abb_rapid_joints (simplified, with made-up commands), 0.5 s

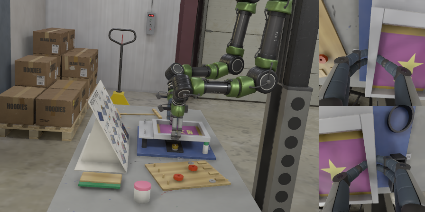R joints -24 1 88 37 -74 108, 436 11 87, 1 0 -100, 0 -100 0, 14, tips 0 -16 145, 12 16 146, -12 15 146. L joints 12 -3 93 39 -97 80, 437 224 88, 1 0 -100, 0 -100 0, 14, tips 0 17 145, 12 -15 147, -12 -15 146. Torso joints 835. Base. Camera 627 1722 587, -7 -97 -24, -100 5 8
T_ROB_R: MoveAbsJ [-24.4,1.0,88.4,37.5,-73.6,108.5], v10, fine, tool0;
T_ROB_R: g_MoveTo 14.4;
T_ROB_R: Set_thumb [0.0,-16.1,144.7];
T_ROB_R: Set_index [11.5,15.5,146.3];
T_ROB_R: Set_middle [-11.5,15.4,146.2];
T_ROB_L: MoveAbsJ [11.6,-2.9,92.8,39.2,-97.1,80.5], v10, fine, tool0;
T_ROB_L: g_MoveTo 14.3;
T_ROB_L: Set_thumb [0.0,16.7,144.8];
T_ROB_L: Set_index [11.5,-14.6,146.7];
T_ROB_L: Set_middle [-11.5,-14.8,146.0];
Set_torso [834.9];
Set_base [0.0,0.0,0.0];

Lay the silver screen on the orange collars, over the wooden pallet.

T_ROB_R: MoveAbsJ [-24.3,1.0,88.4,37.6,-73.7,108.4], v10, fine, tool0;
T_ROB_R: g_MoveTo 24.2;
T_ROB_R: Set_thumb [0.0,-22.2,145.0];
T_ROB_R: Set_index [11.5,21.8,146.5];
T_ROB_R: Set_middle [-11.5,21.6,146.4];
T_ROB_L: MoveAbsJ [11.6,-2.8,92.7,39.3,-97.2,80.5], v10, fine, tool0;
T_ROB_L: g_MoveTo 24.3;
T_ROB_L: Set_thumb [0.0,22.9,145.1];
T_ROB_L: Set_index [11.5,-21.9,146.9];
T_ROB_L: Set_middle [-11.5,-21.1,146.3];
Set_base [-0.1,0.1,0.0];
